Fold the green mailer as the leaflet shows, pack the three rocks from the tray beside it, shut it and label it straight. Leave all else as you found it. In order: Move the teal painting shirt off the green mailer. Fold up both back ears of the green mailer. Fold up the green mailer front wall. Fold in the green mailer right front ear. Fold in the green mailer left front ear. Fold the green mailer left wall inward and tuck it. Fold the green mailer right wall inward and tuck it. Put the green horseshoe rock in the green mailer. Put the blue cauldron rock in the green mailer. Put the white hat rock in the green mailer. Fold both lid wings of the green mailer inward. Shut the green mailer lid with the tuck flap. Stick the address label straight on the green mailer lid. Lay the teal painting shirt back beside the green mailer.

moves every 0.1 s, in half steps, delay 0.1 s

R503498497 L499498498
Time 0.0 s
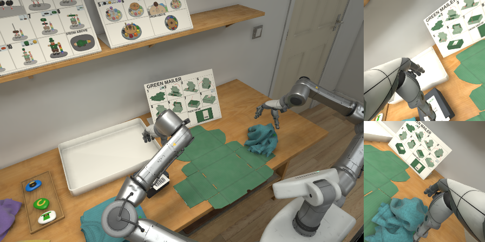C538 R604704506500600500438500578104t509490633i525612635m507613635r489613631e699675459 L472689448500600500562500422104t509510633i525388635m506387635r489387631e451673354

hold
hold
hold
hold
hold
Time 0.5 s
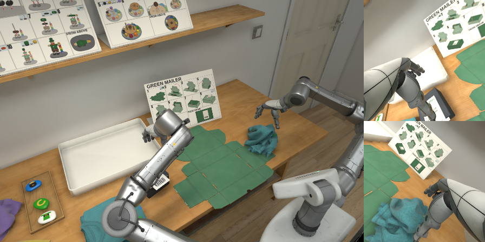C538 R604704506500600500438500578104t509490633i525612635m507613635r489613631e699675459 L471689448500600500562500422104t509510633i525388635m506387635r489387631e451673354

hold
hold
hold
hold
L501498496
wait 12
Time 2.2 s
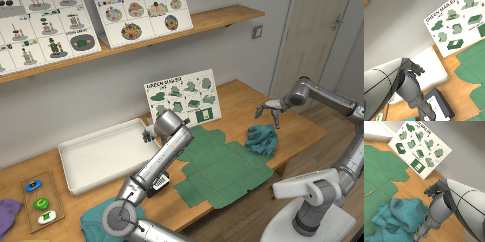C538 R604704506500600500438500578104t509490633i525612635m507613635r489613631e699675459 L472689448500600500562500422104t509510633i525388635m506387635r489387631e451673354

hold
hold
hold
hold
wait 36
R501498496
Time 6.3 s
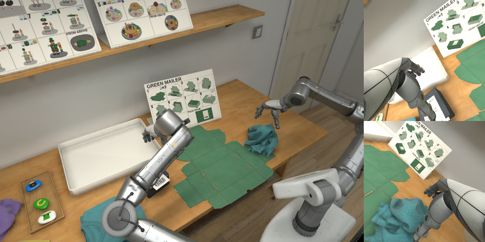C538 R604704506500600500438500578104t509490633i525612635m507613635r489613631e699675459 L472689448500600500562500422104t509510633i525388635m506387635r489387631e451673354

R501494496e498502506 L499494498
R501488496e499492504 L499488498e499490502
R503478497e499484502 L501480496e499482502
R503470497e499478504 L501472496e499476502
R501462496e498472506 L501462498e499466502
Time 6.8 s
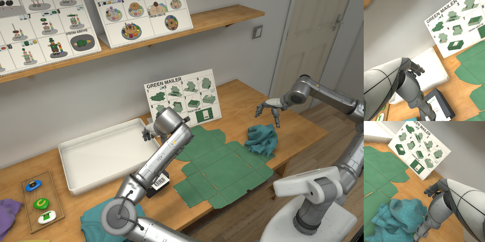C538 R604700506500600500438500578104t509490633i525612635m507613635r489613631e699673459 L472686448500600500562500422104t509510633i525388635m506387635r489387631e451671354

R501456496e498466506 L499456498e499460502
R501450496e497470510 L499450496e501456502
R503448497e496476513 L499446496e503456505
R503450497e496474513 L501448498e501456504
R501452496e498466508 L501452498e501456502
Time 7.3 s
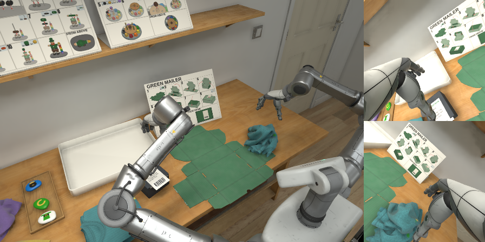C538 R604688506500600500438500578104t509490633i525612635m507613635r489613631e699663460 L472673448500600500562500422104t509510633i525388635m506387635r489387631e452660354

R502458494e499464504 L499458496e499460502
R502456494e498466506 L499456496e499460502
R501454496e498464508 L501454496e501458502
R501456496e498462506 L501456498e501460502
R501460496e499464504 L499460498e499462502
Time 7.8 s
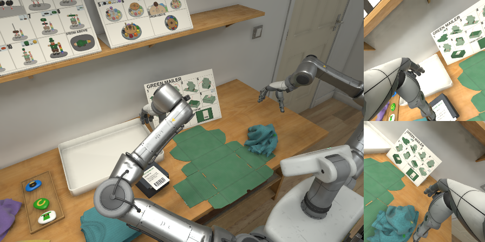C538 R604676506500600500438500578104t509490633i525612635m507613635r489613631e698653460 L472662448500600500562500422104t509510633i525388635m506387635r489387631e452648354

R503458497e498466506 L499458496e499460502
R503456497e499462504 L499456496e499460502
R501454496e498464506 L501454496e501458502
R501456496e496468507 L501456496e501460504
R501456496e498470508 L499458498e501462504
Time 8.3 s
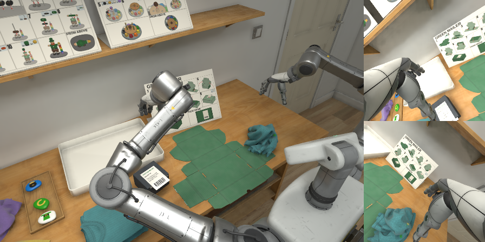C538 R604665506500600500438500578104t509490633i525612635m507613635r489613631e699641460 L472651448500600500562500422104t509510633i525388635m506387635r489387631e452637354

R503458497e498466506 L499458498e499462502
R501458496e499462504 L499458496e499460502
R501456496e498464506 L501456496e499460502
R502456494e498464506 L501456496e499460502
R503456497e498464506 L499454498e501458502
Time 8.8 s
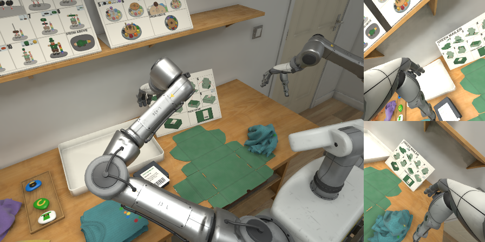C538 R604654506500600500438500578104t509490633i525612635m507613635r489613631e698630460 L472640448500600500562500422104t509510633i525388635m506387635r489387631e452626354

R503456497e499464504 L499458498e499460502
R501456496e498464506 L499456496e499460502
R502456494e498462506 L501456496e499458502
R502452494e498462506 L501452496e501456502
R503454497e498464506 L499454496e501460502
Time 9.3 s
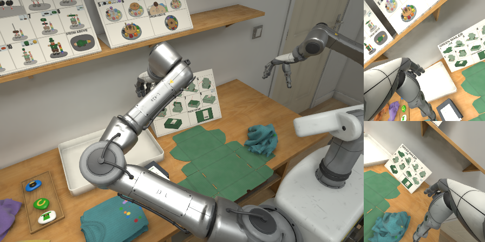C538 R604643506500600500438500578104t509490633i525612635m507613635r489613631e699619460 L472628448500600500562500422104t509510633i525388635m506387635r489387631e452615354

R503458497e498466506 L499458496e499462502
R501456496e498466506 L499456496e499460502
R501456496e498466508 L501456496e501460504
R502454494e498466506 L501456496e501460504
R504460495e498466506 L499460498e499460502
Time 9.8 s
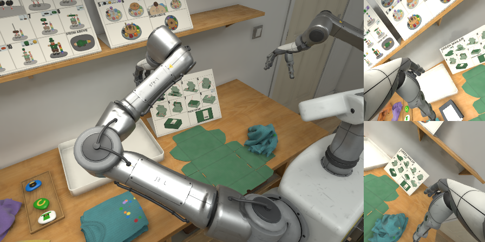C538 R604632506500600500438500578104t509490633i525612635m507613635r489613631e698607460 L472617448500600500562500422104t509510633i525388635m506387635r489387631e452604354

R504460495e499460502 L499460498e499460502
R501464496e501456498 L499464496e498462501
R501470496e501460498 L501470496e498470501
R501476496e499476502 L499478496e499480502
R503486497e499494504 L499486496e499490504
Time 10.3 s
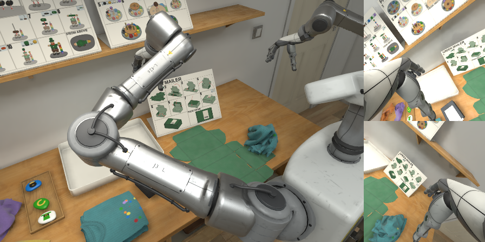C538 R604623506500600500438500578104t509490633i525612635m507613635r489613631e699595459 L472608448500600500562500422104t509510633i525388635m506387635r489387631e451593354

Re498504506
hold
hold
hold
hold
hold
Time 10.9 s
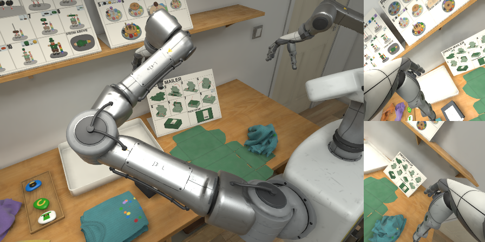C538 R604622506500600500438500578104t509490633i525612635m507613635r489613631e699593458 L472607448500600500562500422104t509510633i525388635m506387635r489387631e451592354

hold
hold
R499500496499502504500
R491504495493506509500
R483506495487510517500
R473510499480514526500
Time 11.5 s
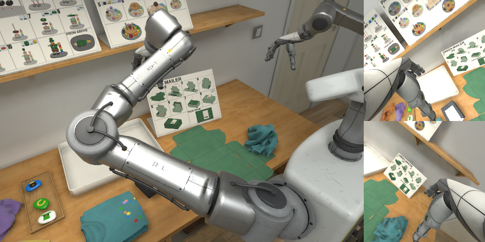C538 R602623506496600496440500580104t509490633i525612635m507613635r489613631e699593459 L472607448500600500562500422104t509510633i525388635m506387635r489387631e451592354

R465512498472520532500
R457514498464524540500
R448512500458530546500e494540521
R442506498450534552500e495542519
R436496492442538556500e495546519
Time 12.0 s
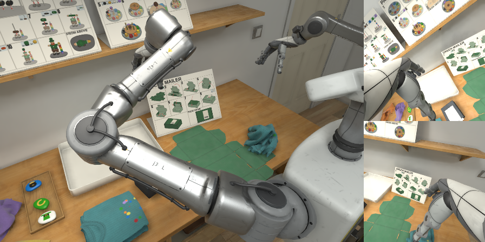C538 R589626506460587472457509590104t509490633i525612635m506613635r489613631e698602463 L472607448500600500562500422104t509510633i525388635m506387635r489387631e451592354

R432486485431538561500e495554519
R427472477421538565500e495552517
R430460470410538568500e496550513
R437446467399538569500e499552510
R449440473385538569500e498550508
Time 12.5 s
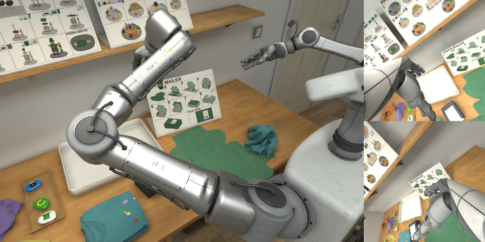C538 R569617501413520455471553579104t509490633i525612635m506613635r489613631e697613467 L472607448500600500562500422104t509510633i525388635m506387635r489387631e451592354

R463444490373538566500e498552508
R479458509363538563500e498552506 Le501500504
R494484527356536561500e499556504
R507514541349536557500e497556503
R515548548343536553500
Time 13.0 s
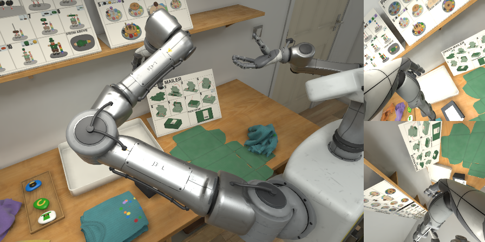C538 R563604506419444517444583500104t509490633i525612635m506613635r489613631e697625468 L472607448500600500562500422104t509510633i525388635m506387635r489387631e451592354

R520580545341538548500
R524614534340538544500
R528636518342544542500
R535640508349552540500
R541624503366554532500e487570494
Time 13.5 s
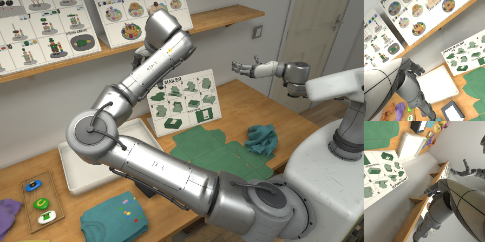C538 R570634520457507590410503457104t509490633i525612635m506613635r489613631e698639466 L472607448500600500562500422104t509510633i525388635m506387635r489387631e451592354

R543596504389554524500e480574496
R545574502411548514500e468582497
R547560497424542505500e466578496
R548558485429534501500e466570495
R548552472434528498500e469562493
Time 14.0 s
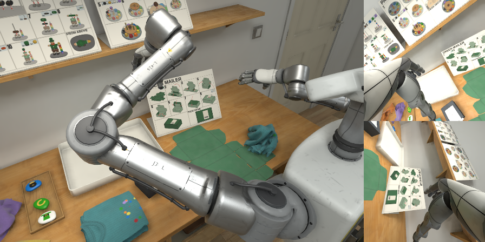C538 R583660520486577563405471514104t509490633i525612635m506613635r489613631e693659463 L472607448500600500562500422104t509510633i525388635m506387635r489387631e451592354

R548548464441522496500e472556490
R543542458446516493500e476546491
R540534455452512493500e477538491
R535526456459508492500e479530494
R530520461467506493500e483524495
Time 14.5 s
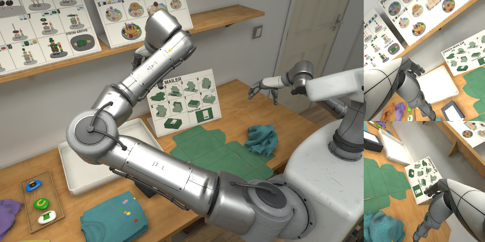C538 R595673508496598519409488540104t509490633i525612635m506613635r489613631e687674459 L472607448500600500562500422104t509510633i525388635m506387635r489387631e451592354

R524514467473502494500e486518498
R518508474481500495500e488514499
R511502482488500497500e491508502
R505500489e493502502
R502498494
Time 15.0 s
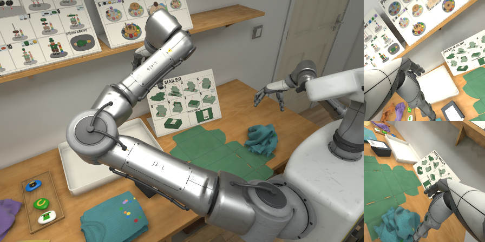C538 R601677501499600500410499543104t509490633i525612635m506613635r489613631e685679457 L472607448500600500562500422104t509510633i525388635m506387635r489387631e451592354

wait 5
R499496496
hold
R499496496
hold
hold
hold
Rt500499500i500502500
Rt499493498i500509496m500505498r500502499
Rt498483492i500519489m500511493r500509495
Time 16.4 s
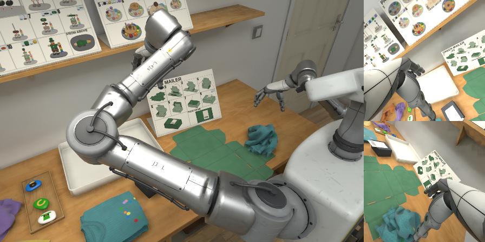C538 R600676501500600500410500543104t509490633i525613635m506613635r489613631e685679457 L472607448500600500562500422104t509510633i525388635m506387635r489387631e451592354

Rt497476485i500525482m500520486r500518488
Rt498479486i500521482m500526480r500524482
Ri500511489m500518485r500517486
Rt500494495i500506493m500509491
Rm500502497r500506494
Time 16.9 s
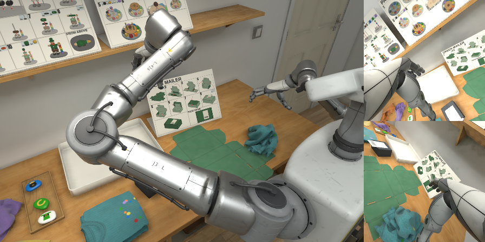C538 R600676501500600500410500543104t506462617i525640615m507641614r489638613e685679457 L472607448500600500562500422104t509510633i525388635m506387635r489387631e451592354

hold
hold
hold
R501504496i500499500r500499500
R501540496498498499500t500501500i500496504m500496504r500496504
R501580496498496499500t501505503i500493507m500493507r500493507
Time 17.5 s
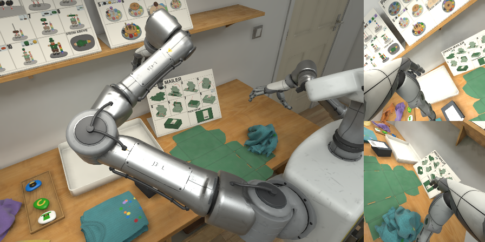C538 R601677501500600500410500543104t506461615i525642612m507642612r488643608e685679457 L472607448500600500562500422104t509510633i525388635m506387635r489387631e451592354

R501600496500494500500t501508507i500490509m500493507r500490509
R501602496502494501500t501506504i500495505m500495505r500495505e498550448
R501598496t500503504i500496504m500495504r500496503e495546451
R499590496501496498500t500502502i500500499m500499500e495536459
R501574496501496498500t499506505i500497501m500499500e495526465
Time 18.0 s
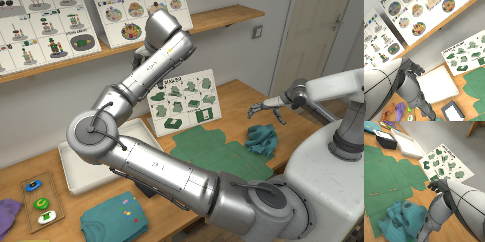C538 R601701501500600499408500540104t506468621i525633621m507634621r489634617e686690445 L472607448500600500562500422104t509510633i525388635m506387635r489387631e451592354

R501560496502496501500t500501501i500499501
R501546496t499503501i500497503m500498502
R501534496t499506502i500496503m500497502
R499518496t500498499i500501500m500499501
R499504498
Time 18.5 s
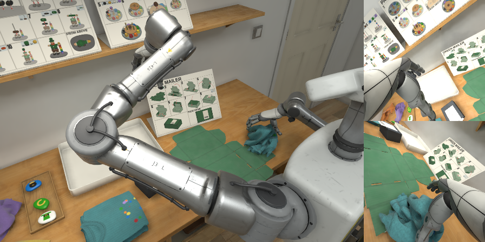C538 R601717500500600500407500537104t507473625i525629623m507631622r489632618e685695437 L472607448500600500562500422104t509510633i525388635m506387635r489387631e451592354

hold
hold
hold
Rt500504503i500495504m500497503r500498502
Rt501506503i500493505m500496504r500496504
Ri500493505m500495504r500496504
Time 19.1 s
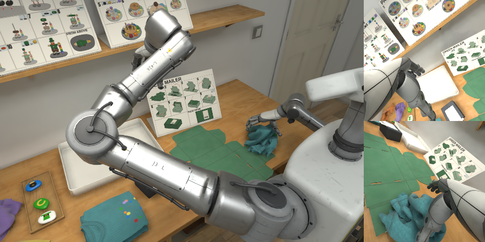C538 R601718500500600500407500537104t506470624i525631623m507631623r489632618e685696437 L472607448500600500562500422104t509510633i525388635m506387635r489387631e451592354

Ri500493505m500495504r500495504
Rt500501500i500494504m500494504r500494504
Ri500493504m500495503r500494504
Rt500502500i500492504m500494503r500495503
Rt501504501i500493503m500495503r500495503
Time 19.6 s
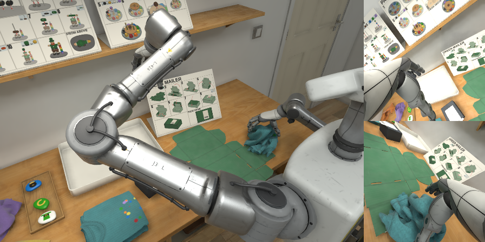C538 R601718500500600500407500537104t507477627i525620631m506622630r489624625e685696437 L472607448500600500562500422104t509510633i525388635m506387635r489387631e451592354

Rt501505502i500494503m500495503r500495503
Ri500496502m500496503r500496503
Rt501505503i500497501m500495503r500495503
Rt501505503i500496501m500495502r500495502
Rt501505503i500496500m500494501r500494501
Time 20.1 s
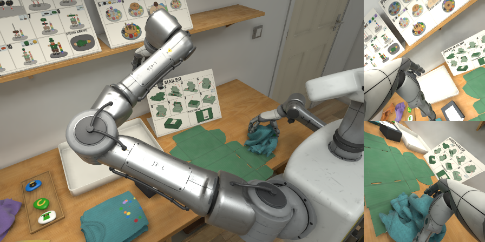C538 R601718500500600500407500537104t508482629i525611635m506615635r489616630e685696437 L472607448500600500562500422104t509510633i525388635m506387635r489387631e451592354

Rt501505503i500496500m500495500r500495501
Rt501505503i500496500m500495500r500495500
Rt501505502i500496500m500495500r500494500
Rt501505501i500496500m500495500r500495500
Rt501505501i500497500m500495500r500494500
